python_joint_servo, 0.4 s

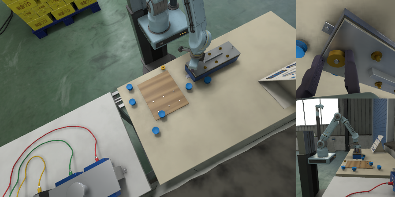R joints 0 30 1 117 -10 38 -53, 509 9 89, 1 0 -100, -71 70 0, 37. Torso joints 541. Base. Camera 899 -349 837, -40 3 -92, 42 90 -15
arm.servo_j([-0.006, 0.532, 0.016, 2.036, -0.180, 0.655, -0.929])
arm.gripper.move(0.037)
torso.move(0.541)
base.move(0.000, 0.000, 0.000)

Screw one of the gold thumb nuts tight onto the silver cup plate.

arm.servo_j([-0.013, 0.535, 0.013, 2.029, -0.184, 0.661, -0.924])
arm.gripper.move(0.024)
